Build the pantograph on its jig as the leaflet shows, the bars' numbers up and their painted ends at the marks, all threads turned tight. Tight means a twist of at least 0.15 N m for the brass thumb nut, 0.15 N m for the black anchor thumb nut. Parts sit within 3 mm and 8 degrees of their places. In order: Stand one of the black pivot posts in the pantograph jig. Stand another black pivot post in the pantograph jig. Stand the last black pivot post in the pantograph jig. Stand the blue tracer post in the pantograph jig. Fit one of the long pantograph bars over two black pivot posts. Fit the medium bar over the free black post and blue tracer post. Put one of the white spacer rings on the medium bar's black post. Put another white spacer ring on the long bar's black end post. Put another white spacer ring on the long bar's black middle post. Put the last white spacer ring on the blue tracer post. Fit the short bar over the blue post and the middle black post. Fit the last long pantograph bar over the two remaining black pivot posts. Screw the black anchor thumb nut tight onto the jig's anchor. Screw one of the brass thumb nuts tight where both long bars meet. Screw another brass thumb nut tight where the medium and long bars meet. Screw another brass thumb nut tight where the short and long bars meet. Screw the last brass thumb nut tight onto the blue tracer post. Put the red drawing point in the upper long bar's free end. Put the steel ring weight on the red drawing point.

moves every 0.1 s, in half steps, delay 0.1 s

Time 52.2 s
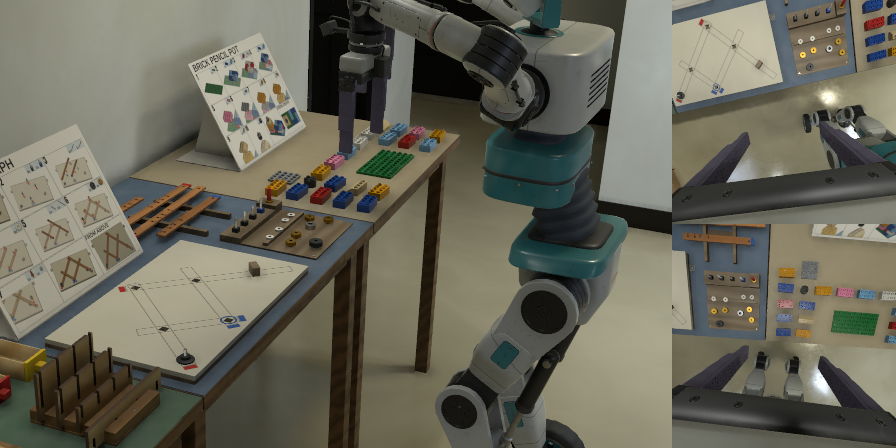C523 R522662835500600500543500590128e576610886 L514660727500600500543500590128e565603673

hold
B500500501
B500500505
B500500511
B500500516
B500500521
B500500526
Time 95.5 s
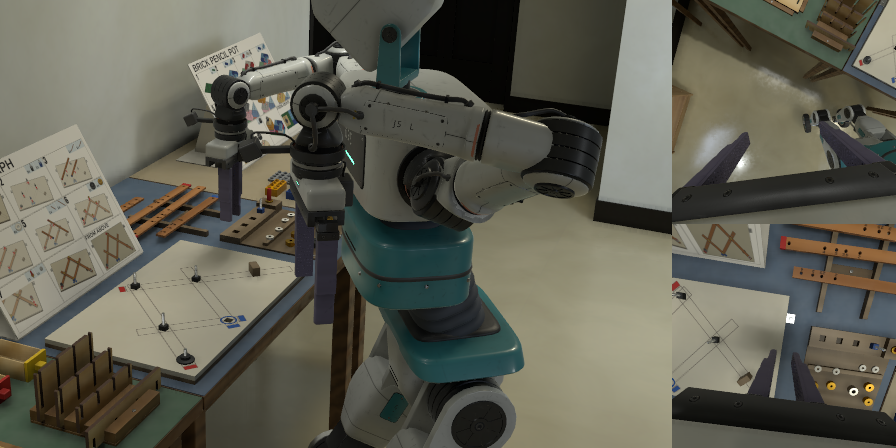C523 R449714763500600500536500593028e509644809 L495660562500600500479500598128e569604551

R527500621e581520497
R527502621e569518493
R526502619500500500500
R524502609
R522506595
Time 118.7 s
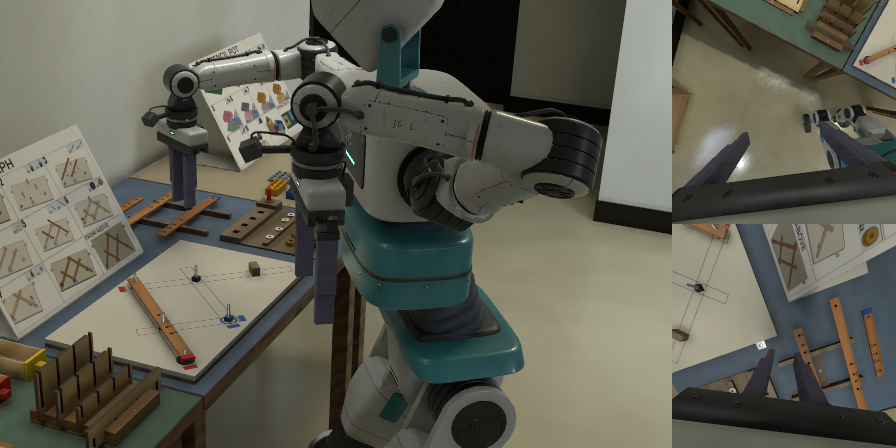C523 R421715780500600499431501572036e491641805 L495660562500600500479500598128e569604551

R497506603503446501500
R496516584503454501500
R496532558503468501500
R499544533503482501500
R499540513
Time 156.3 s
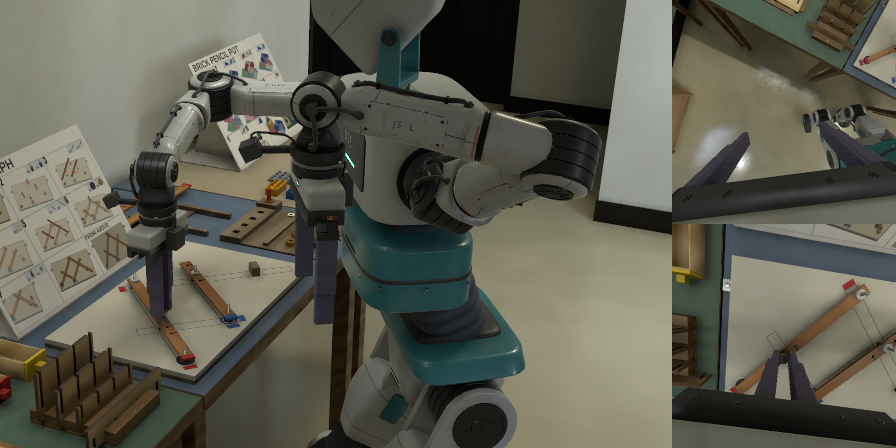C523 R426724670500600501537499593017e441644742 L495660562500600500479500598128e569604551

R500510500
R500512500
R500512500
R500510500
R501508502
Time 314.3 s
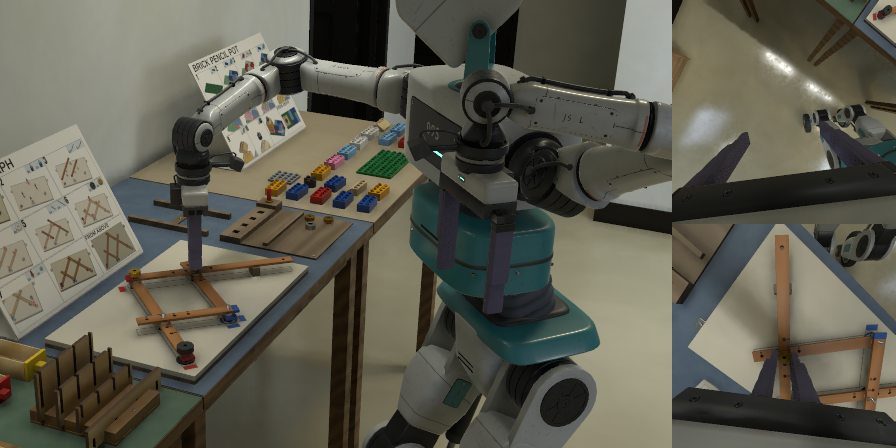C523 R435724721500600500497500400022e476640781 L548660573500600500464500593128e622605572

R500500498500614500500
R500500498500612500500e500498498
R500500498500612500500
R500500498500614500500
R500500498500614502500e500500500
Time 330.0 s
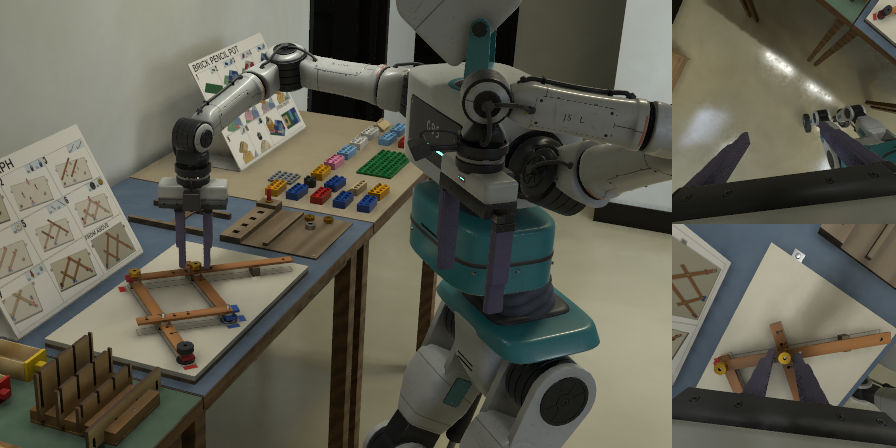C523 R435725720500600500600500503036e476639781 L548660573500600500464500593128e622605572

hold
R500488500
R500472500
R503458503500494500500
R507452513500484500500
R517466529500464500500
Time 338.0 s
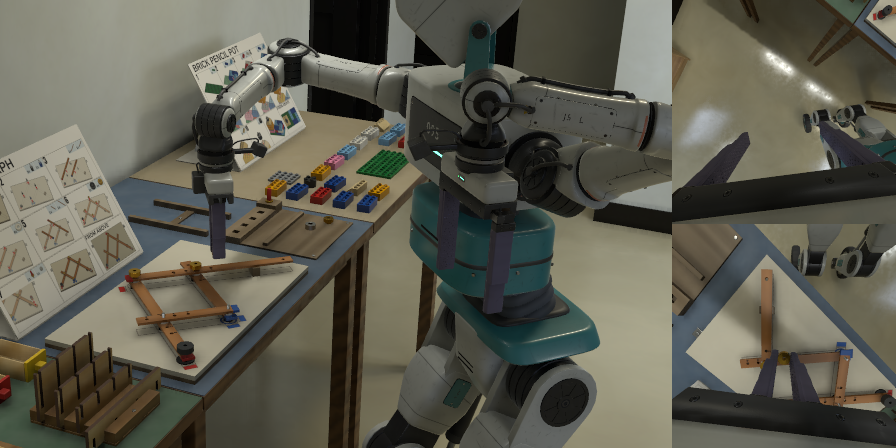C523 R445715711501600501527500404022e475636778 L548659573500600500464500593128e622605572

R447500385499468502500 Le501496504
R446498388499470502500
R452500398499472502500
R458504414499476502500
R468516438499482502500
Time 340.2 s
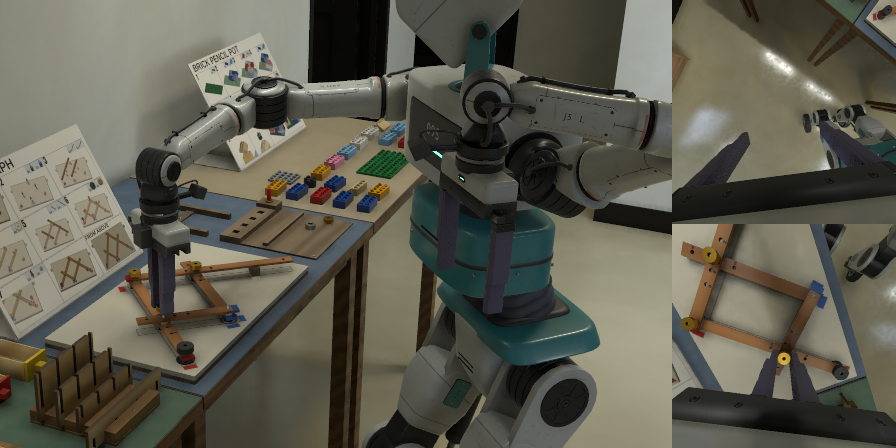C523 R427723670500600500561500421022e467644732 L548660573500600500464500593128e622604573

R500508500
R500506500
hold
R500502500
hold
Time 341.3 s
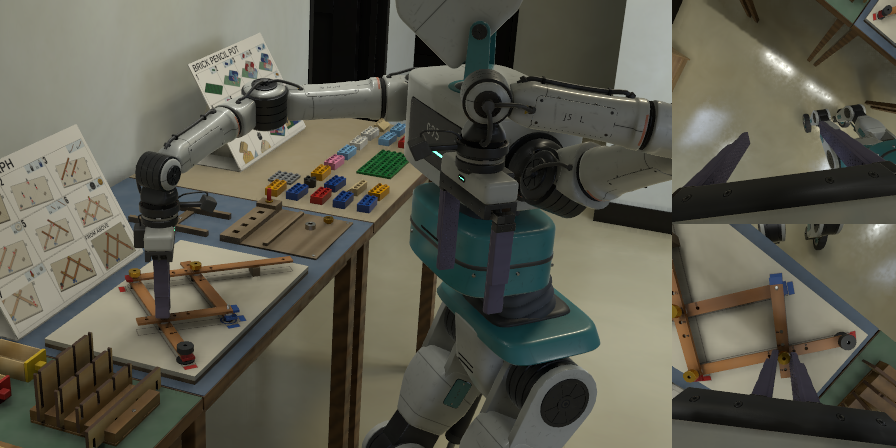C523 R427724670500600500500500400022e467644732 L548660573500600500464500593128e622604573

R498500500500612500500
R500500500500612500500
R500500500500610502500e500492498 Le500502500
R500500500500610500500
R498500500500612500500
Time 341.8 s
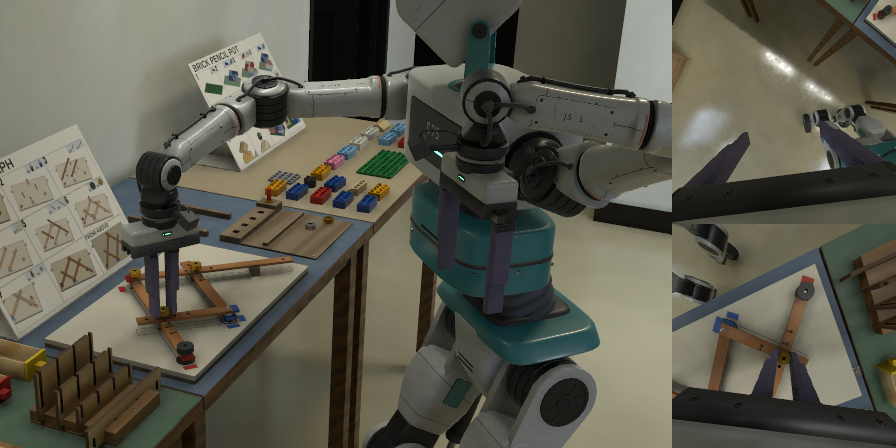C523 R427725670500600500414500450022e467643732 L548660573500600500464500593128e622604573

R498500500500612500500e500494498
R498500500500612500500
R498500500500612502500
R498500500500610502500e500494500
R498500500500610500500
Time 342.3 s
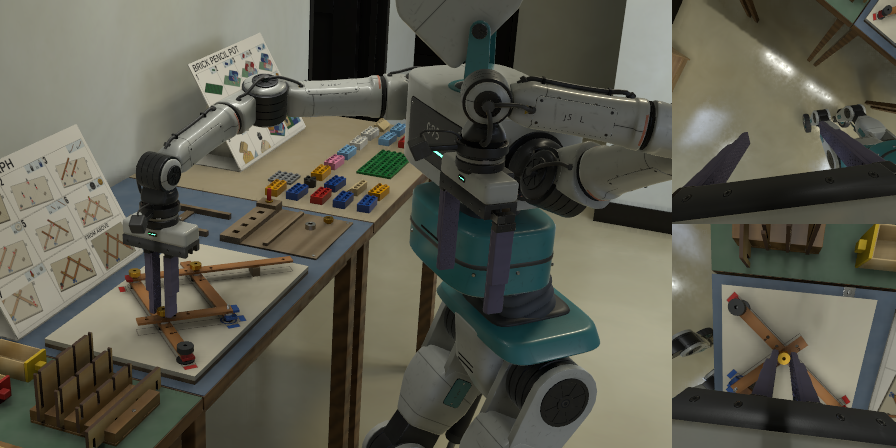C523 R427725670500600500414500551022e467642732 L548660573500600500464500593128e622604573

R498500500500612500500
R498500500500612500500e501492498 Le500500502
R498500500500612500500
R498498500500612502500
R500498500500610502500e499494496
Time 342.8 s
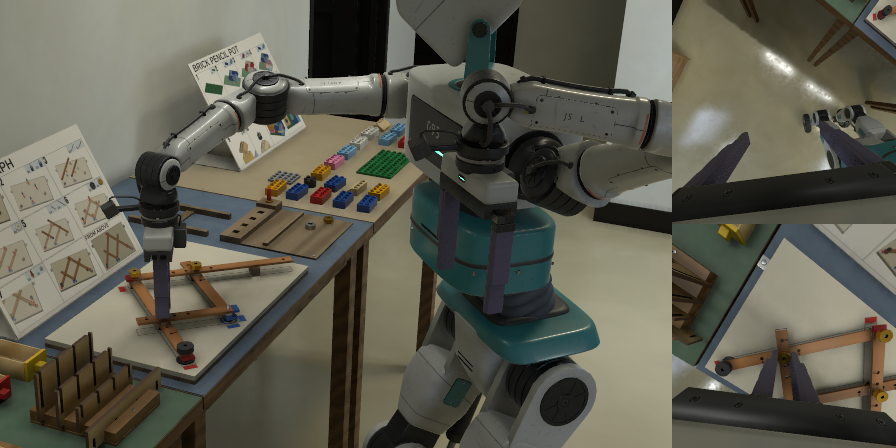C523 R427725670500600500501500600022e467641731 L548660573500600500464500593128e622604573

R498498500500610500500
R498498500500612500500e501492498
R500498500500612500500
R500498500500610502500
R500498500500610502500e500492498
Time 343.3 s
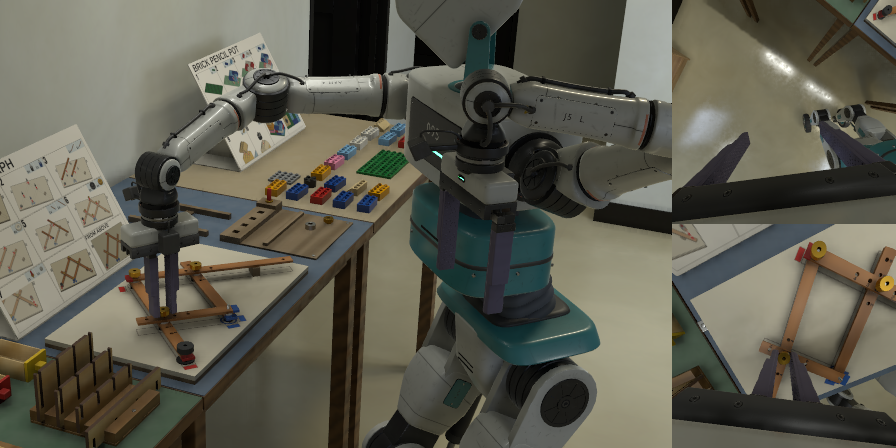C523 R427725670500600500587500549022e468640730 L548660573500600500464500593128e622604573

R498498500500606500510
R498498500500578500500e501490494
R498498500500546502500
R498498500500522502500
hold
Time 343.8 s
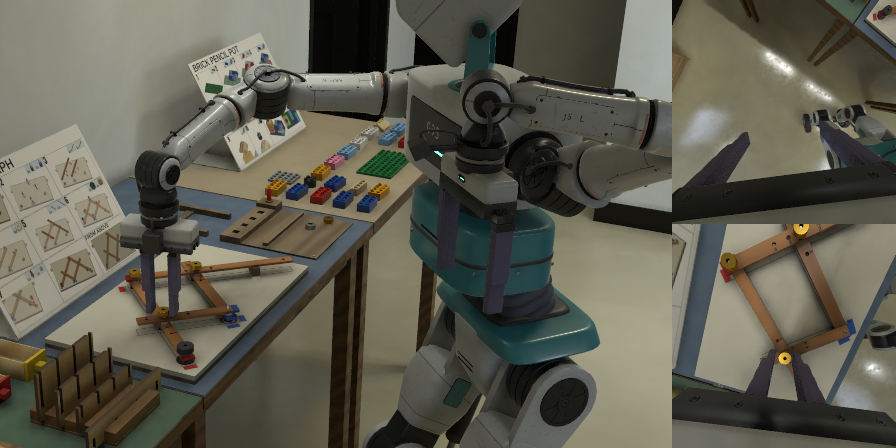C523 R427724670500600500598500480032e468637730 L548660573500600500464500593128e622604573

hold
hold
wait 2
R500502500500452500500
R500500500500406500500
R502500500500388500500e498506500
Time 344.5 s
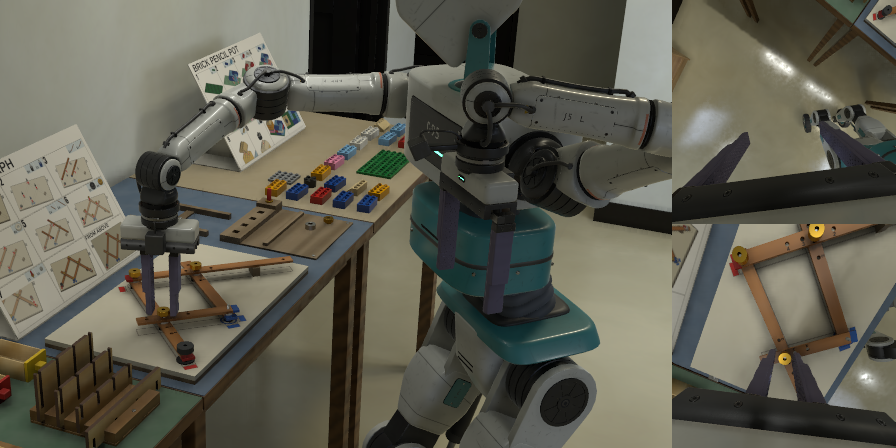C523 R427725670500600500600500503032e468638730 L548660573500600500464500593128e622604573

R502500500500388500500
R500500498500388500500
R500500500500386500500e500502502
R500500500500386500500
R500498500500388500500
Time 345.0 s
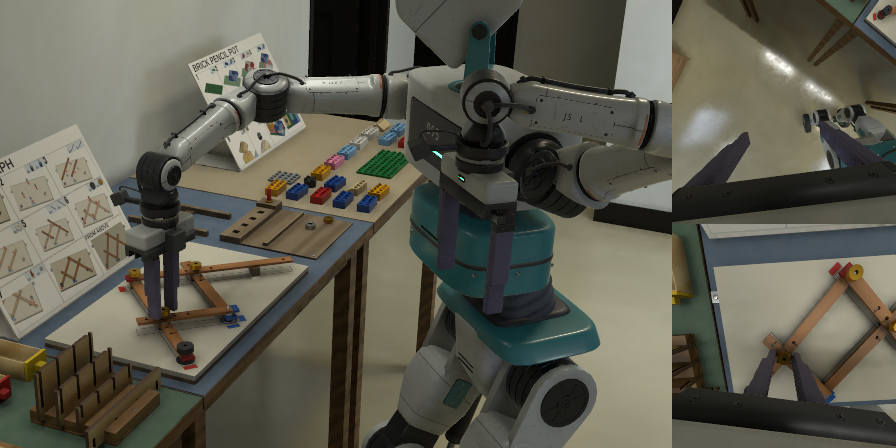C523 R427725670500600500546500589032e467640731 L548660573500600500464500593128e622604573

R500500500500388500500e498506500
R500502500502388500500
R500502500502388500500
R500500500500388500500e499504502
R498498500500388500500
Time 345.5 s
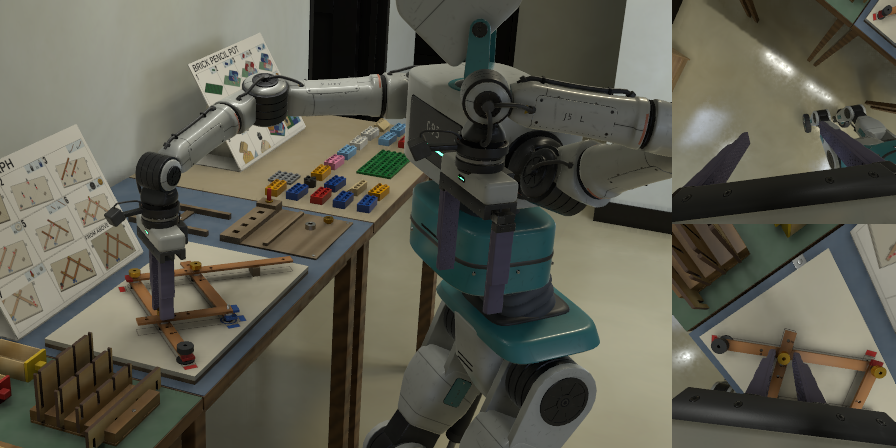C523 R427725670500600500445500583032e467642731 L548660573500600500464500593128e622604573

R500500500500386500500e500500500
R500500500500386500500
R500500500500388500500
R500500500500388500500e501500504
R500500502500388500500
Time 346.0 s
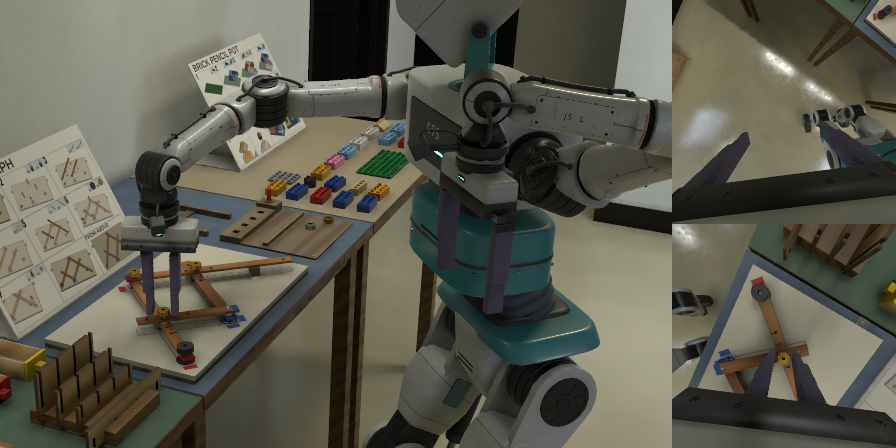C523 R427725670500600500400500492032e467643731 L548660573500600500464500593128e622604573

R500500500500388500500
R500502500500386500500
R500500500500386500500e500500500
R498500500500388500500
R500498498500388500500
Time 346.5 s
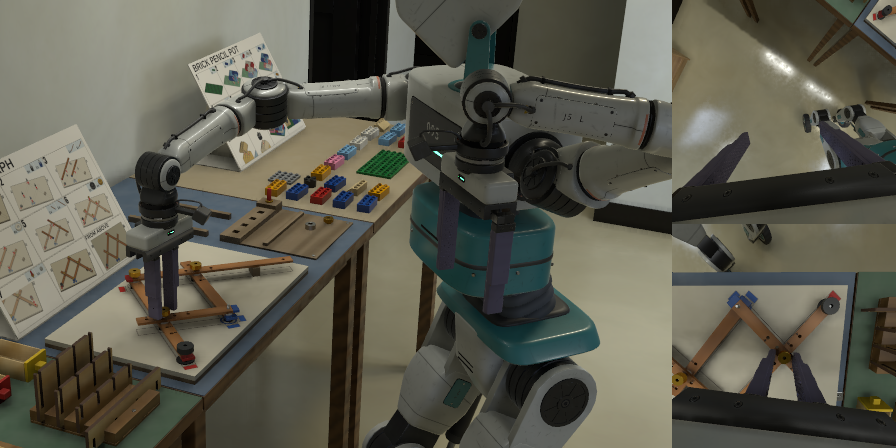C523 R427725670500600500460500409032e467644732 L548660573500600500464500593128e622604573

R500500500498388500500e499498504
R500500500498388500500
R500500500500392500468
R500502500500420500500
R500502500500454500500
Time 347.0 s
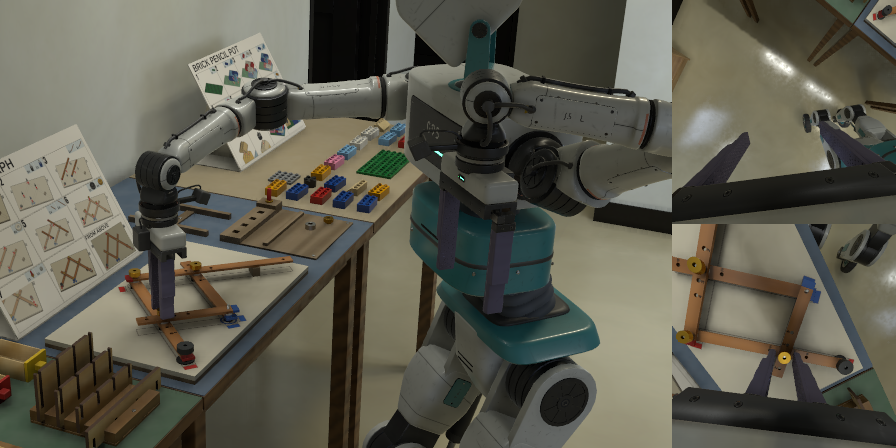C523 R427724670500600500557500418032e467644732 L548660573500600500464500593128e622604573

R500500500500480500500
hold
hold
R500500500500500500500
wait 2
R500500500500548500500e500492500
R500500500500596500500
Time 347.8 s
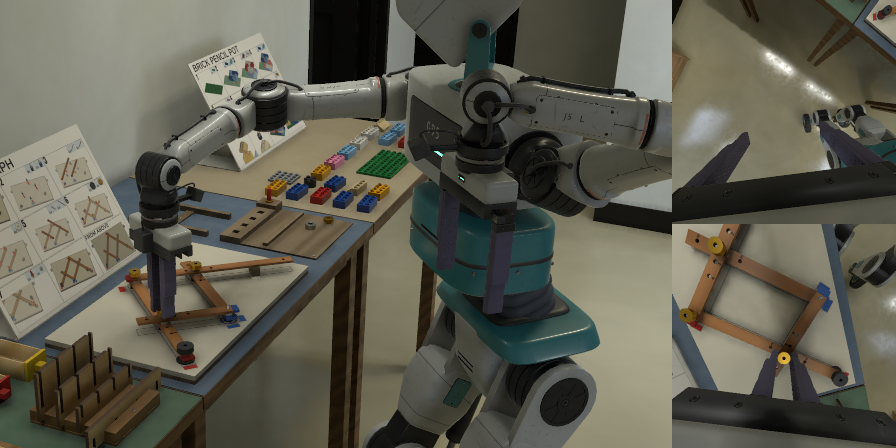C523 R427725670500600500568500426022e467645732 L548660573500600500464500593128e622604573

R500500500500612500500
R500500500500612500500
R500500500500612500500e500494498
R500500500500612500500
R500500500500612500500
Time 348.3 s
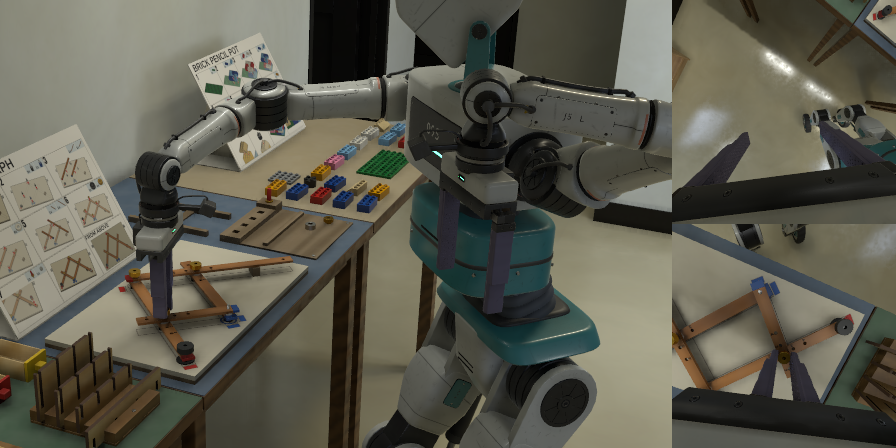C523 R427725670500600500476500403022e467644732 L548659573500600500464500593128e622604573

R500500500500614500500e500492502
R498500499500614500500
R498500499500612502500
R498500499500612502500
R498500500500614500500e500494500
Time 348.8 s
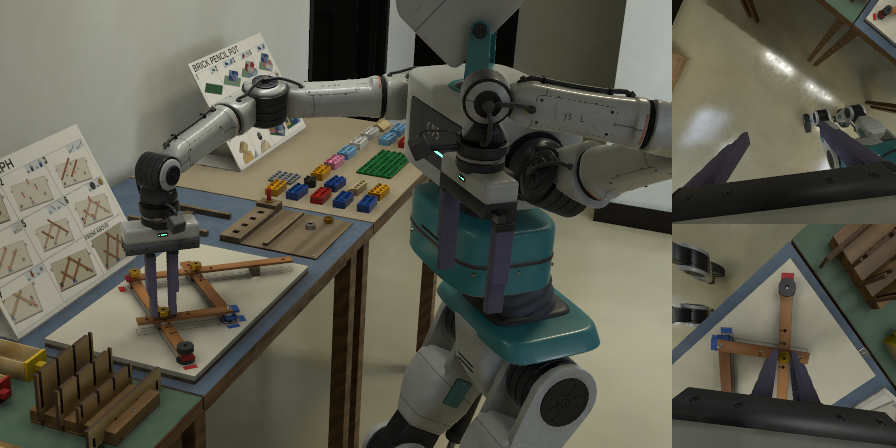C523 R427725670500600500403500474022e467643731 L548660573500600500464500593128e622604573

R498500500500614500500
R498500500500612502500
R498500500500612502500e498494499
R498500500500614500500
R498500500500614500500
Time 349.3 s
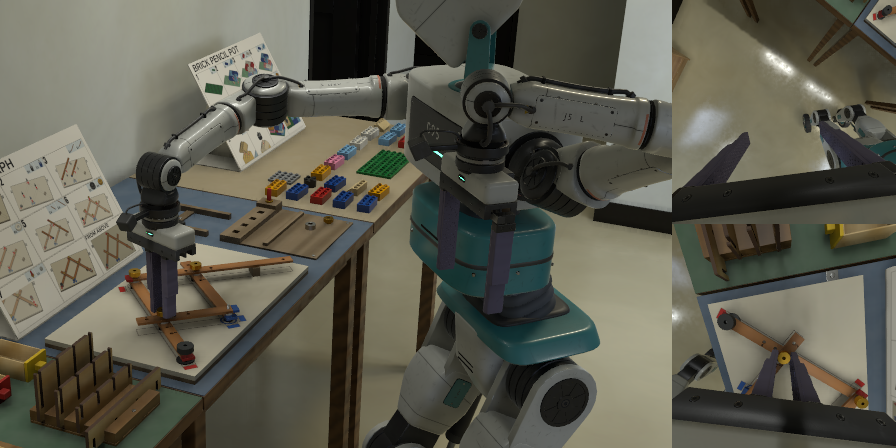C523 R427725670500600500431500572022e467642731 L548660573500600500464500593128e622604573

R498500500500612502500e500492500
R498500500500612502500
R498500500500614500500e500492498 Le500498502
R498500500500614500500
R498500500500612500500
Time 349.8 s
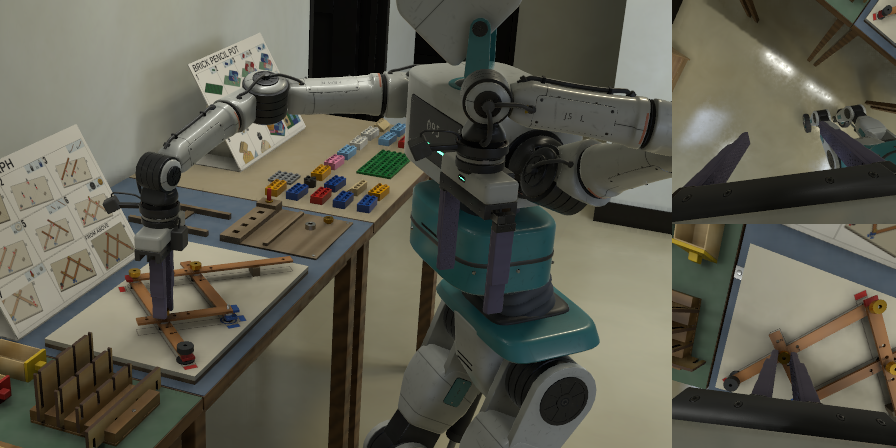C523 R427725670500600500530500595022e467640731 L548660573500600500464500593128e622604573

R498500500500612502500e502490500
R498500500500614502500
R498500500500614500500
R498500500500606500510e502490500
R498500500500578502500
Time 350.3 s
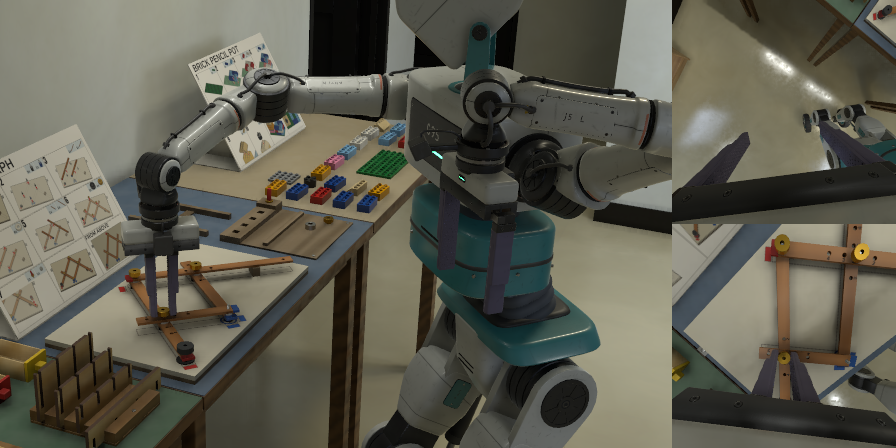C523 R427725670501600500598499519022e468639730 L548660573500600500464500593128e622604573

R498500500500546502500
R498500500500522502500
hold
hold
R502500500
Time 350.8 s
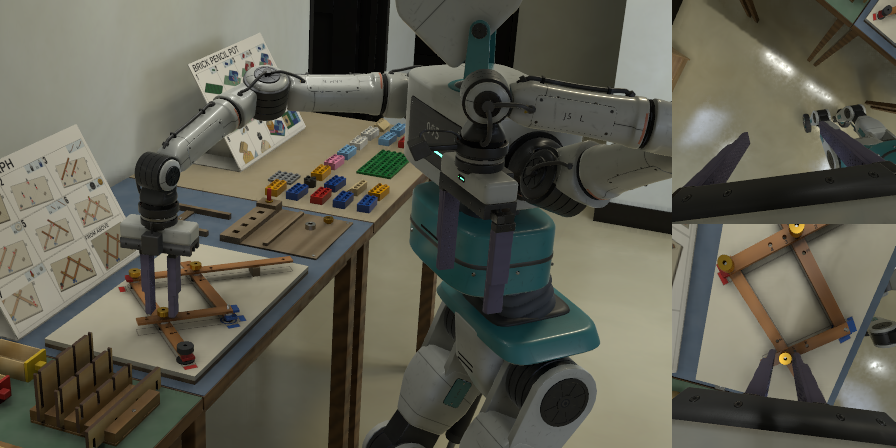C523 R426725670500600500598500478032e468638730 L547660573500600500464500593128e622604573

hold
hold
R500500500500452500500
R500500500500404498500
R502502500500388498500e501506504
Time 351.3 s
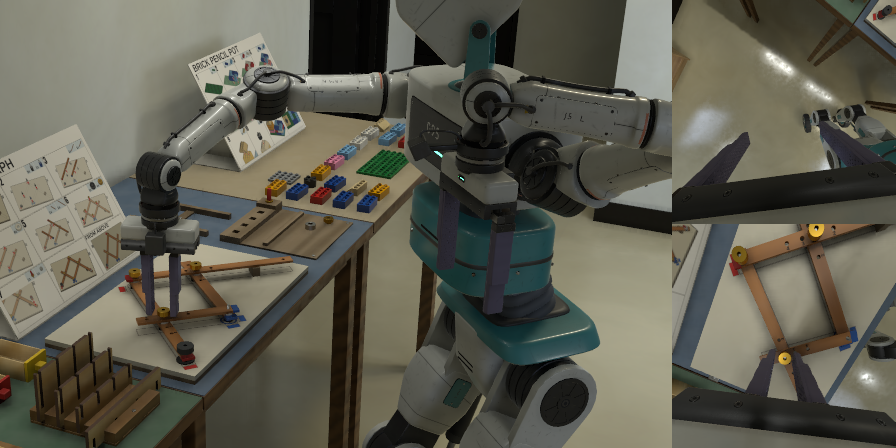C523 R427725670500600500600500503032e468638730 L548660573500600500464500593128e622604573

R500500500500388500500
R500498500500388500500
R500500500500388500500e500500500
R500500500500386500500
R501500498500386500500
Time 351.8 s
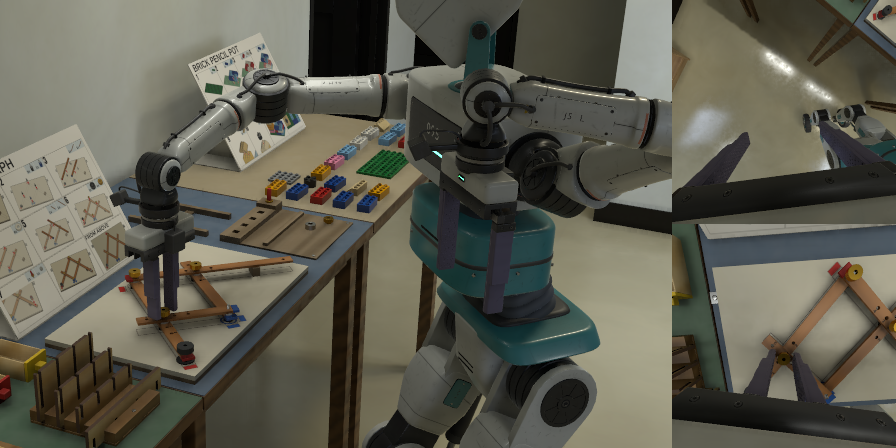C523 R427725670500600500546500589032e467640731 L548659573500600500464500593128e622604573

R500502500500388500500
R500500502500388500500e500506500
R500498502500388500500
R500498500500388500500e498500500
R500500500500386500500
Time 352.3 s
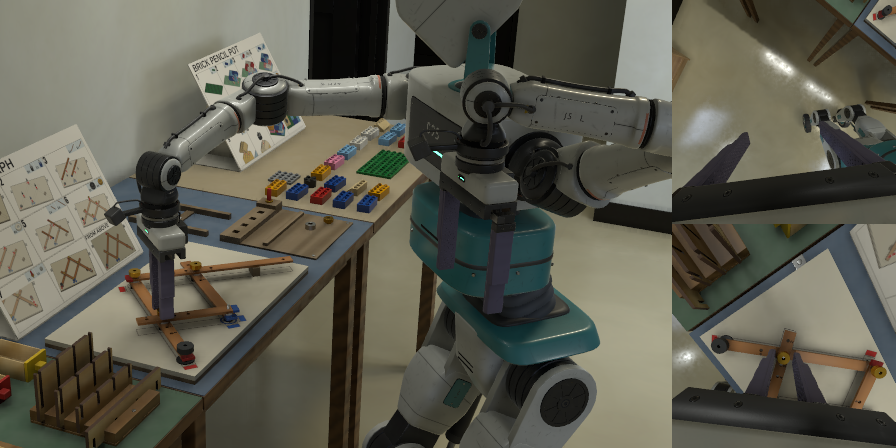C523 R427725670500600500445500583032e467642732 L548660573500600500464500593128e622604573

R500500498500386500500
R500502500500388500500e500502498
R500502500500388500500
R498498500500386502500
R500500500500386502500
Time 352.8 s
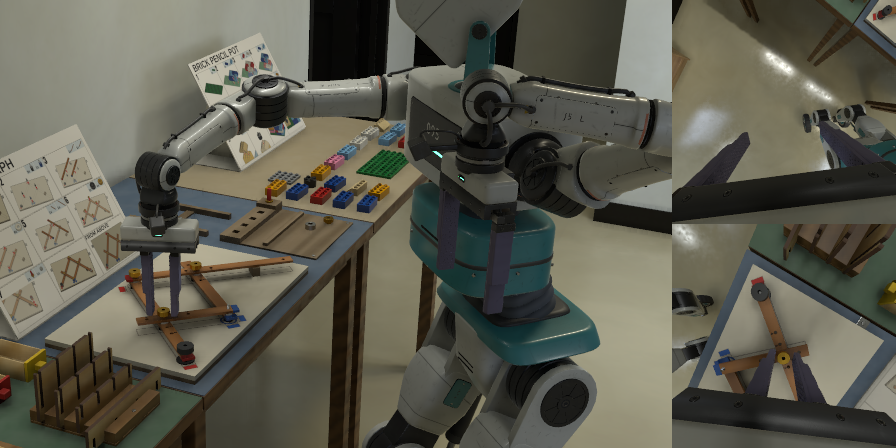C523 R427725670500600500400500491032e467643731 L548660573500600500464500593128e622604573

R500500500500388500500e500500500
R500500500500388500500
R500498500500388500500
R500500502500388500500e498500499
R498500500500386500500
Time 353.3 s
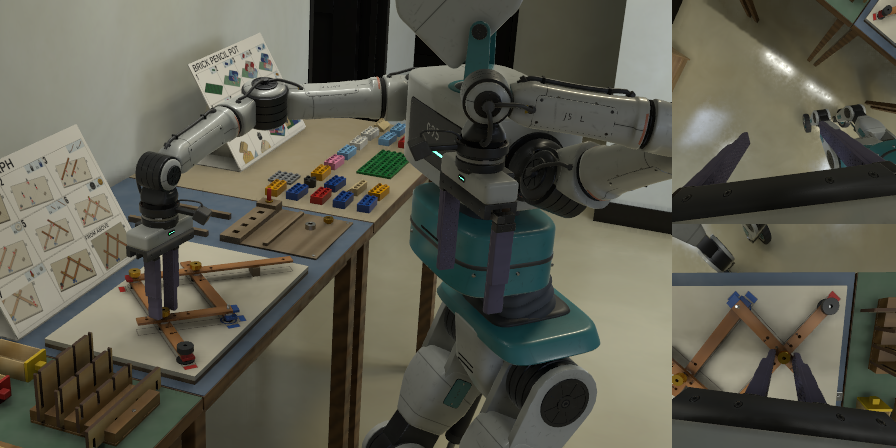C523 R427725670500600500459500409032e467644732 L548660573500600500464500593128e622604573

R500498498500386500500
R500500500500388500500e500502500
R500500500500394500468
R500500500500422500500
R500502500500454500500
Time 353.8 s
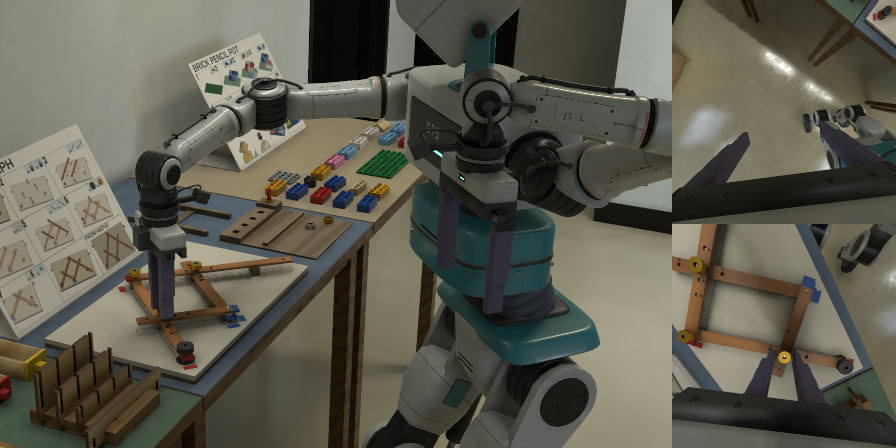C523 R427724670500600500557500418032e467644732 L548660573500600500464500593128e622604573

R500500500500478500500
hold
hold
hold
hold
R500500500500548500500e500496498
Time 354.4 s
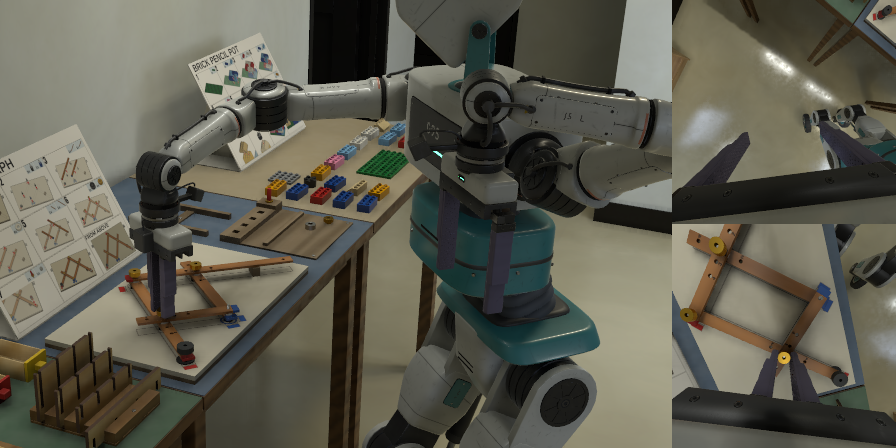C523 R427724670500600500568500427022e467645732 L548660573500600500464500593128e622604573

R500500500500594500500
R500500500498612500500e498494500
R500500500498612500500
R500500500500612500500
R500500500500614500500e500496498
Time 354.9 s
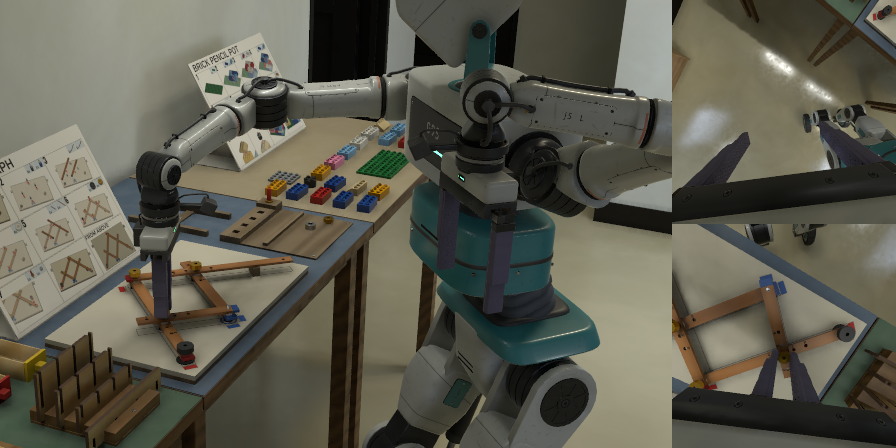C523 R427724670500600500487500401022e467644732 L548660573500600500464500593128e622604573

R500502500500614500500
R498502499500612500500
R498502499500612500500e500496498 Le498500500
R498502499500614502500
R498500500500614502500
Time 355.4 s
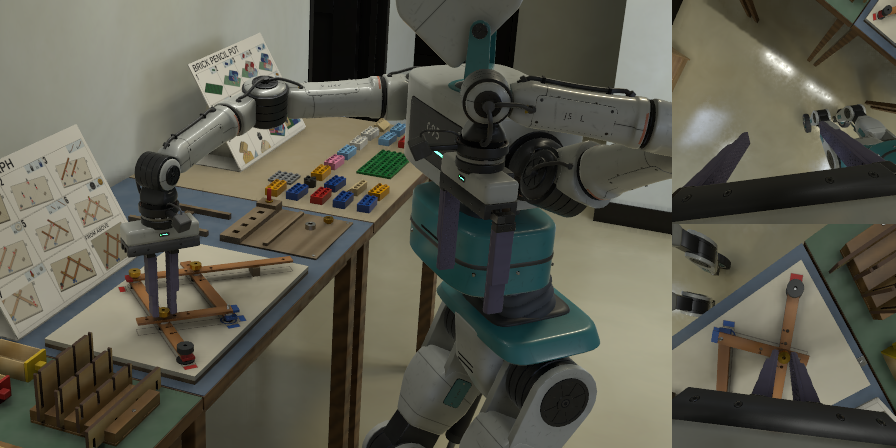C523 R427725670501600500407501464022e467643731 L548660573500600500464500593128e622604573

R498500500500612502500e501492504
R498500500498612500500
R498502500500612500500
R498502500500614500500e500494498
R498502500500614502500
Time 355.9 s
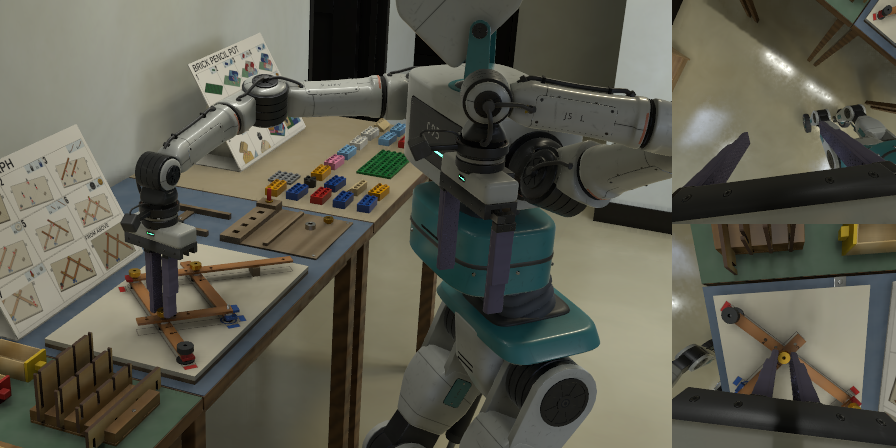C523 R427725670501600500423501564022e467642731 L548660573500600500464500593128e622604573

R498502500500612502500
R498502500500612500500e500494498
R498502500500614500500
R498502500500614500500
R498502500500612500500e500494498 Le500500502
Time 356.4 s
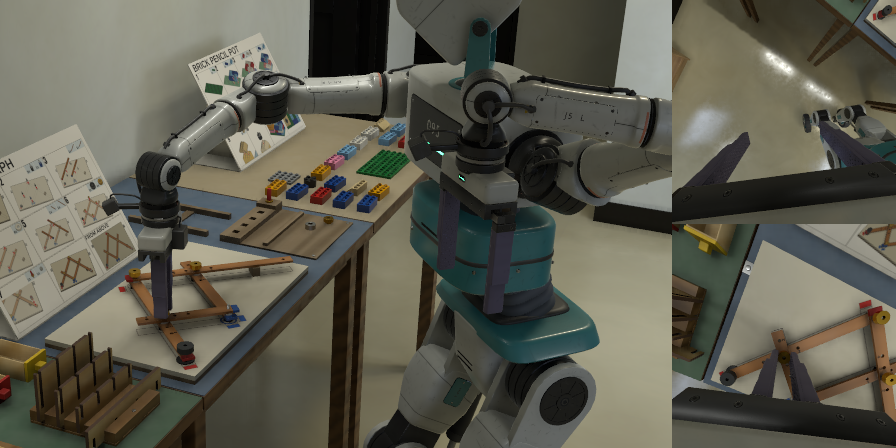C523 R427725670500600500519500598022e467641731 L548660573500600500464500593128e622603573

R498502500500612500500 Le498506500
R498502500500614502500
R498502500500614502500
R498502500500612500500e501490496
R498502500500606500510
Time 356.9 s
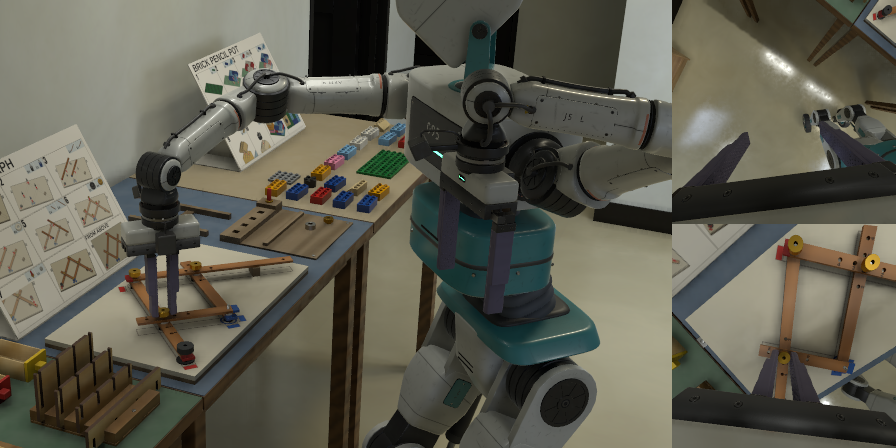C523 R427725670500600500595500530022e467640731 L548660573500600500464500593128e622604573

R498502500500580502500
R498502500500548502500
R498502500500520500500
R502500500500506500500
hold
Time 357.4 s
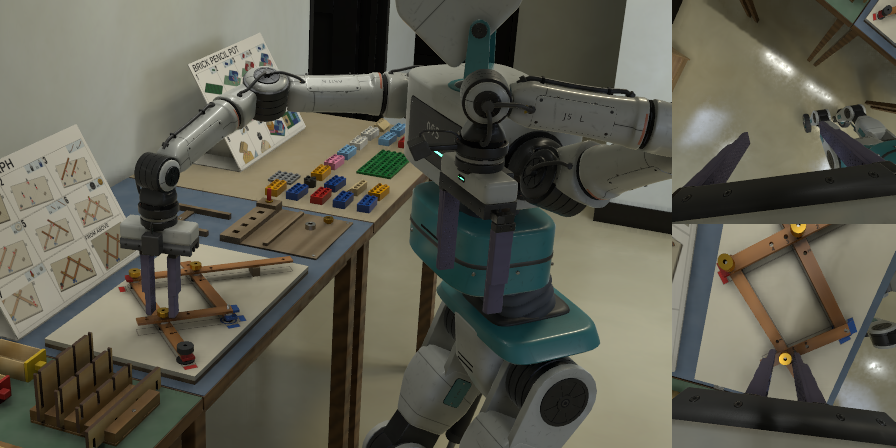C523 R427725670500600500598500479032e468639730 L548660573500600500464500593128e622604573

hold
hold
hold
R500500498500452500500
R500500498500404500500e500506498
R500500500500388500500
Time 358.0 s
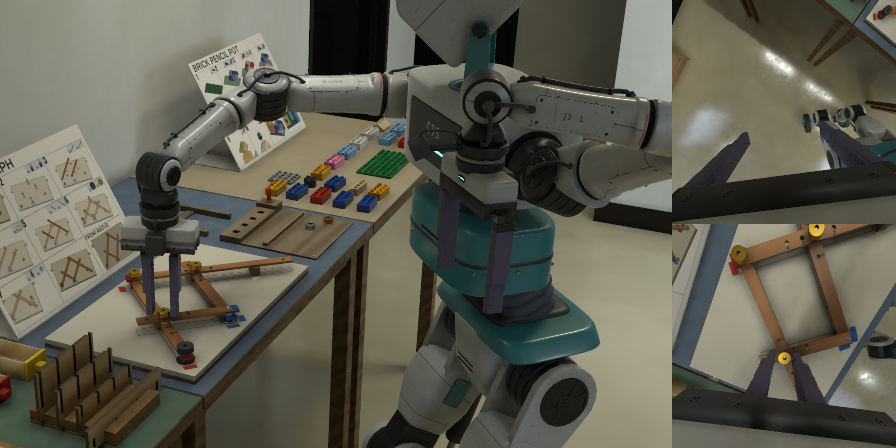C523 R427725670500600500600500503032e468639730 L548660573500600500464500593128e622604573

R500498500500388500500e498504500
R500500502500388500500
R500502500500386500500
R500502500500386500500e500504500 Le500502502
R500498500500388500500
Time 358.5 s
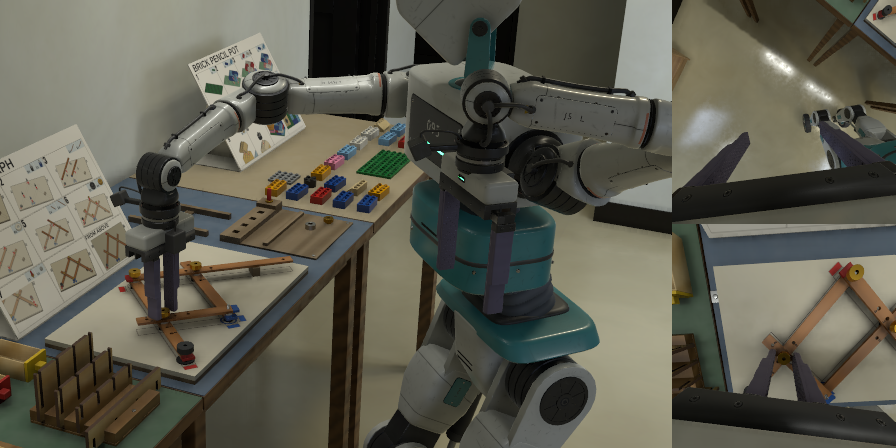C523 R427725670500600500545500589032e467641731 L548660573500600500464500593128e622604573

R500498500500388500500
R500500500500388500500e500504498 Le500500502
R500500500502386500500
R500500500500386500500
R500500500500388500500e499500502
